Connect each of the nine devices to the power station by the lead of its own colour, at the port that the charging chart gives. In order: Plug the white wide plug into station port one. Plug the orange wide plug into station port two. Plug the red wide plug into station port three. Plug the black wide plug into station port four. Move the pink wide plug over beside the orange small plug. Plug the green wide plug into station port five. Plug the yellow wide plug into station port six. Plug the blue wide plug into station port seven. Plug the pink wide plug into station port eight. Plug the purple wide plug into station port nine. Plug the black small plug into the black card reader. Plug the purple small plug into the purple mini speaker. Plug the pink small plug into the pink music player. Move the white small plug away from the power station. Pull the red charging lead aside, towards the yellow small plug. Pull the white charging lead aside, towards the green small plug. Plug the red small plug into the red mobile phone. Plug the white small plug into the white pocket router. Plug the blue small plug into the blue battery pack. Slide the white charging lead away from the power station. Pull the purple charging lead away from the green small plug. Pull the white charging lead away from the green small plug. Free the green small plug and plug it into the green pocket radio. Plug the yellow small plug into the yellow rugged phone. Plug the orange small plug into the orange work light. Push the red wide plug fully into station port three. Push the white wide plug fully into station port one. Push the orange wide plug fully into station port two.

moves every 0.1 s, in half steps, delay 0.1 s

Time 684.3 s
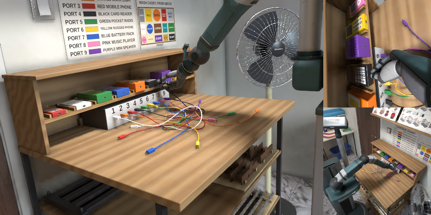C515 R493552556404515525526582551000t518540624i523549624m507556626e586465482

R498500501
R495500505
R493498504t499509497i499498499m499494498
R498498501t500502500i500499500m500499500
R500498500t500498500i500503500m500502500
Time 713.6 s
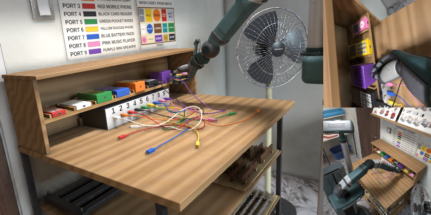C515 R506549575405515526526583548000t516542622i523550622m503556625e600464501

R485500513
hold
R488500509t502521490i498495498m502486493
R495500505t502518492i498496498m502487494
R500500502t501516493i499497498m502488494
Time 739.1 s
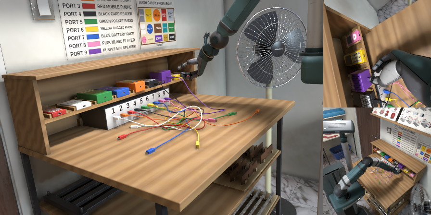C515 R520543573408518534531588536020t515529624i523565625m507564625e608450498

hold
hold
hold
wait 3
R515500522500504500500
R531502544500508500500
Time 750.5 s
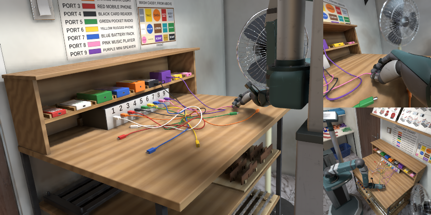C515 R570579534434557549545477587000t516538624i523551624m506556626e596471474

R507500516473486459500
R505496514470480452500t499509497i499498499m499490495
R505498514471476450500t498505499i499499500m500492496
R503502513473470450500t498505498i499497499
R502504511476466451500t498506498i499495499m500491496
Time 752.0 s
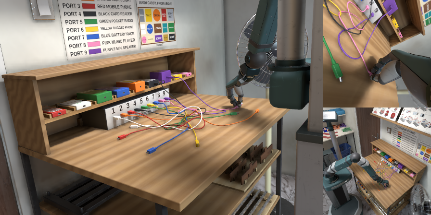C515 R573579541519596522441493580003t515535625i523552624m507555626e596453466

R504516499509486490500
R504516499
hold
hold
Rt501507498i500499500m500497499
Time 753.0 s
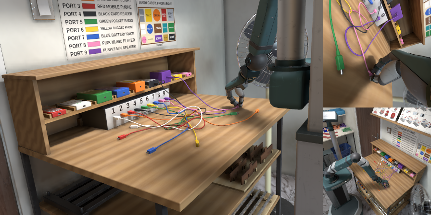C515 R573579541521594527436492576009t515531625i522552623m507558626e596454466

Rt500499500i502514503
Rt500501500i501512502
Rt500499500m500503500
R502500500t500498500
R500494500
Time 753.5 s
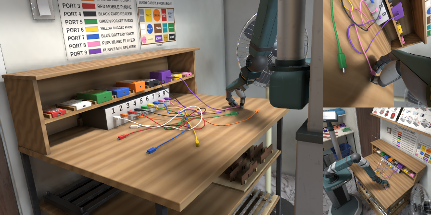C515 R573580541522594527436493576021t515529624i524567625m507564625e596455466

R500486500
R500474500i500498500
R500464500
R500460500
R500468500i500499500
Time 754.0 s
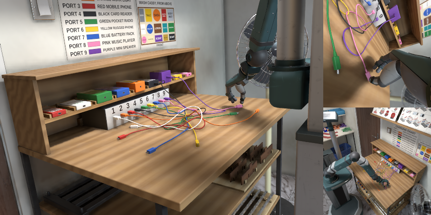C515 R573574541522594527436493576023t515528624i524566625m507565625e597451464

R500480500
R502490500
hold
R500500500
hold
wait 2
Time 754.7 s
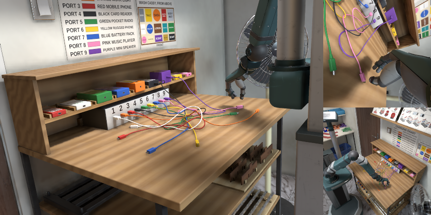C515 R573571541522594527436493576022t515528624i524566625m507565625e598448462

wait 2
R499492498t500498500i500502500m500502500
R496486493500498500500
R494482490
R494484490500498500500
R497488495
hold
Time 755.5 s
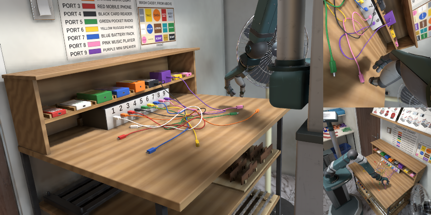C515 R572567539521594527435493575026t515526624i524567625m507567625e598445460

hold
hold
B504500500
B514500500
B529500500
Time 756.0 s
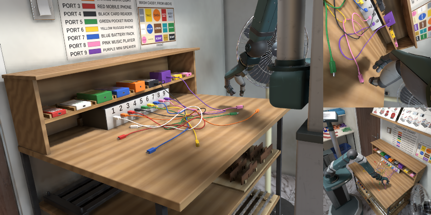C515 R573567541522594528435493575026t515526624i524568625m507567625e599444461

B544500499
B555500499
B560500500
B559500500
B554500499
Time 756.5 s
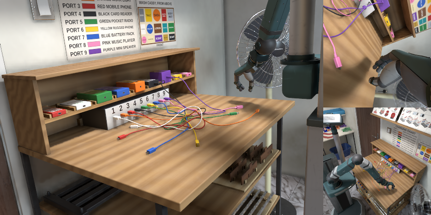C515 R589567560521594527435493576026t515526624i524568625m507567625e612444478

B544500499
B531500500
B516500500
hold
hold
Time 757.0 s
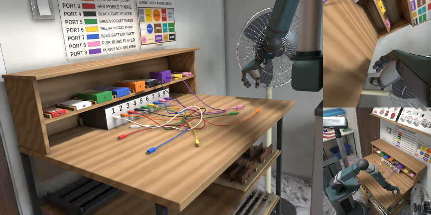C515 R599567574521594527435493576026t515526624i524568625m507567625e624445494

hold
hold
hold
hold
R493498486496506507500
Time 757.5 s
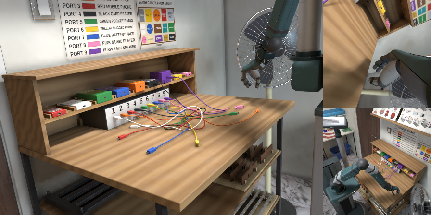C515 R599567573522594527435493576026t515526624i524568625m507567625e624444494

R483498469494512515500
R471496448490520524500
R464494434484526531500
R462494425482530535500
R461496421481532537500
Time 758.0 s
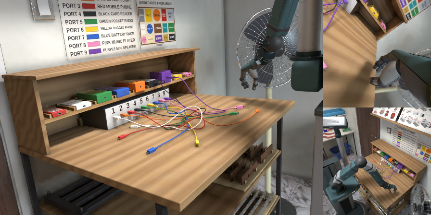C515 R591566559504599515453489587026t515526624i524568625m507567625e622440489

R461496419481532537500
R465496422482530533500
R471496438483524527500
R479498456487516520500
R489500477493508511500
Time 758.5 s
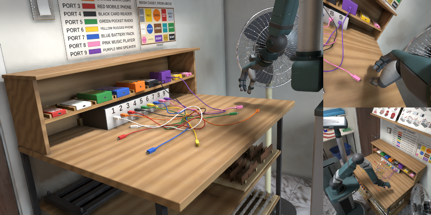C515 R583565542479598503478493597026t515526624i524568625m507567625e619435482

hold
R499500498
hold
hold
R500500500500500500500
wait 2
R494512499500498498500
R488528497499494498500
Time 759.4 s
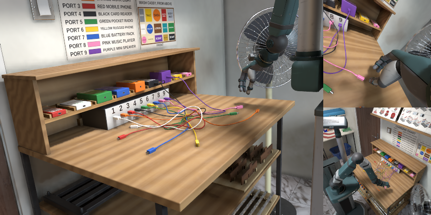C515 R582565541478597502479493597026t515526624i524568625m507567625e618436483

R481544495499492496500
R475554494501490496500
R475552492500492498500
R479544493500494498500
R486530497500496500500
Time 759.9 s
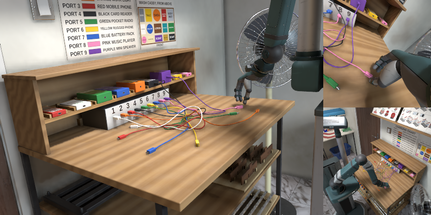C515 R576577539481598500472494596026t515526624i524568625m507567625e612445489

R492518498500498500500
R496508499
hold
hold
Rt501505500i500495500m500495500
hold
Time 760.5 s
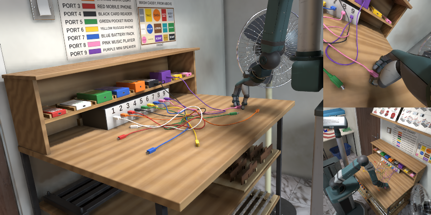C515 R575580539481598500470495595026t514526624i524567625m507567625e610447490

Rt501505500m500495500
Rt500505500i500495500m500495500
Ri500495500m500495500
R500502500t500505500i500495500m500495500
Rt500505500i500495500m500495500
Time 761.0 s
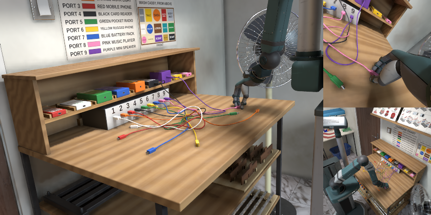C515 R575580539481598500470495595011t515533624i524559625m507559625e610447490

Rt500505500i500495500m500495500
Rt500500499i500499500m500495500
Rt500505498i499498499m499499499
Rt501510497i499496498m499497498
Rt501514496i499495498m499496497
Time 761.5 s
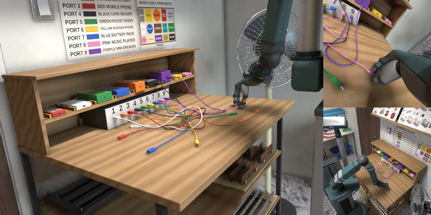C515 R575580539481598500470494595007t515534624i524557626m507556625e610447490

hold
Ri499494498m500495498
hold
hold
R502492499
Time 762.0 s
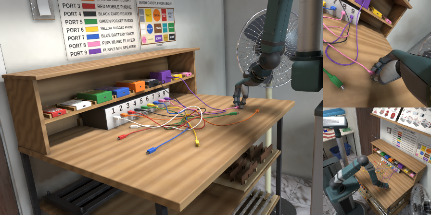C515 R575581539481598500470494595005t515536624i524556625m507556625e610447490

R510480502499498496500
R530474513499494487500
R550474522499490479500t501508498i499496499m499496499
R567478528498488475500
R575482532497484470500m499496498
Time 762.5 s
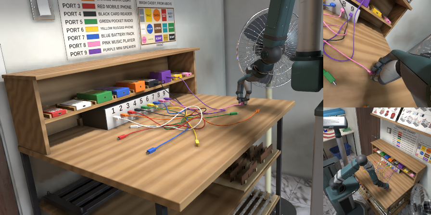C515 R583576542491600498465499594006t515536624i524557626m506556626e617442488

R570486535494474466500t501509497
R558492534490464463500t501510497i499495498m500495497
R541496534489452460500t501511497i499494498
R531500534487440458500t501512496
R523500532483434459500
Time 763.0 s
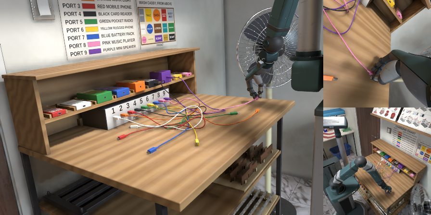C515 R598573550525597494440520578005t515536624i524556626m506556625e622442490

R522502530480432462500
R522502530481430467500
R518502527480428471500
R507502522479428477500
R494504517478426480500
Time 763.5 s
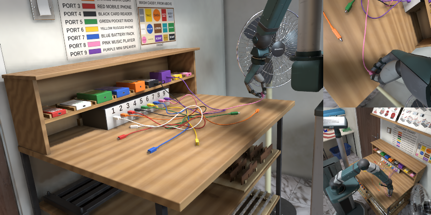C515 R604573558554584505418551524005t515536624i524557626m506556625e621450497

R485504513477426482500
R479504510477426486500
R477504509474426490500
R479506510473426492500
R481504512472428496500
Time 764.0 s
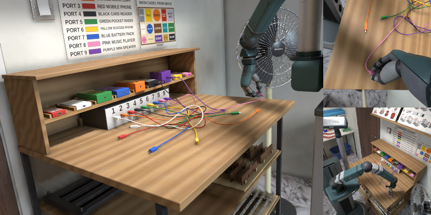C515 R600574562555580525431560458005t515536624i524557626m506556625e615461501

R479504511471428499500
R471504508471428501500
R462506503470430503500
R448508496470430505500
R437512489470430507500
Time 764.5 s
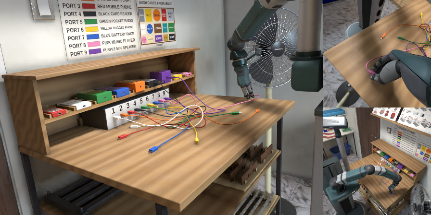C515 R593576564537587532470544416005t515536624i524557626m506556625e611472504

R431512486471436508500
R433512488473444508500
R439512488482458506500
R447512488489474504500t501511496i498493497
R457508490495484503500t501509497i498494497
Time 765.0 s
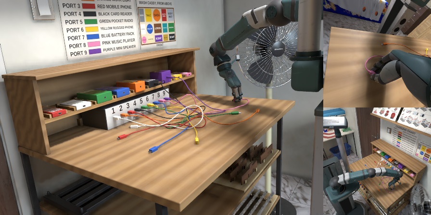C515 R574579561515596524519521404005t515536624i524557626m506556625e600496503

R471506493498490501500t501508498i499495498m500496498
R484502496t501508498
R496500499500498500500i499496499
R500500500
hold
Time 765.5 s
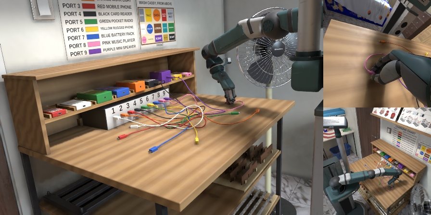C515 R569580559513597523525519405006t515535624i524556625m507556625e598501502

hold
hold
Rt501505498i500497499m500498499
Rt500501500i500499500m500499500
Rt500498500i500502500m500502500
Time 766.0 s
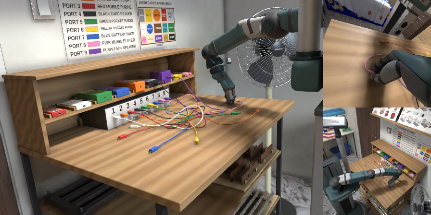C515 R569580559512597523525519405006t515535624i524556625m507556625e598501502

Rt500497500i500504500m500504500
Rt500496500i500505500m500505500
hold
Rm500504500
hold
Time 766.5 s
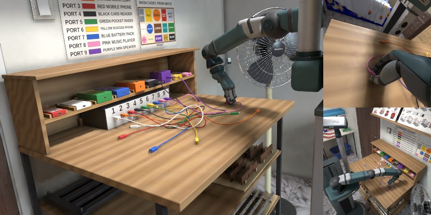C515 R569580559512597523525519405015t515531625i524561626m507560624e598501502

Rt500496500i500505500m500508501
R500498500m500509501
R500492500m500509502
R500482500i500502500m499507501
R502472500504506499500m499502501
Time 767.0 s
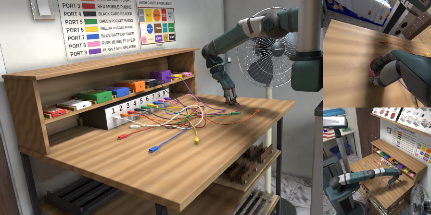C515 R569579559513597523525519405026t515527625i524566626m507570626e598499502

R505468497517522498500m500498500
R507470496528542496500m500496500
R508478494538560497500
R510486494543572500500
R512490494542578504500
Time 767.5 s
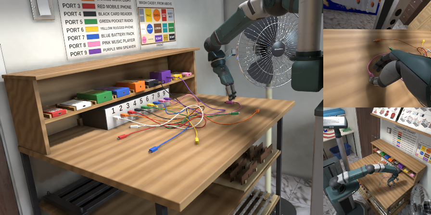C515 R570572559525589538494540409026t515526625i524567626m506568626e600474499

R513492497539580509500
R513494499536580513500
R512494501533582516500
R512494501530582521500
R513494499529582525500
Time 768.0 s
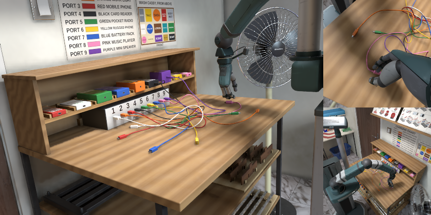C515 R574570559547580539435560454026t515526625i524567626m506567626e605457494

R511494498526582531500
R513494499523580534500
R514494501520578538500
R515494499517578541500
R515496499516576545500
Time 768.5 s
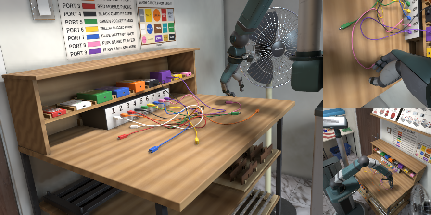C515 R578569558544587521411539525026t515526625i524567626m506567626e611447490

R517498498515574549500
R519498498514572553500
R519498498512570556500
R521500497511566560500
R521502497512564564500
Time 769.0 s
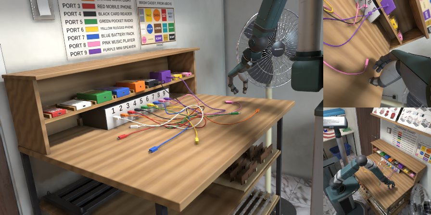C515 R581569558515598513434500575026t515526625i524567626m506567626e616443489

R524504495511560566500
R524508495508556570500
R522510495507552574500
R522512495509546576500
R522516493510542578500
